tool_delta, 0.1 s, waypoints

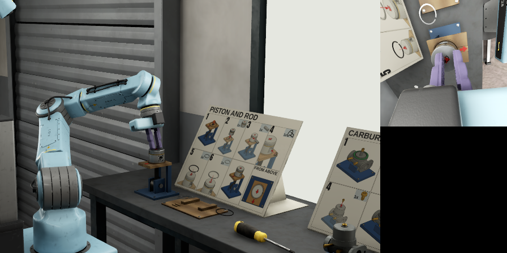R -100 400 1909, 22 93 -30, -79 -1 -62, 15. Camera 563, 0 18 98, 100 -1 0

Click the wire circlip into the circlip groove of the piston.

R498499496500500500500
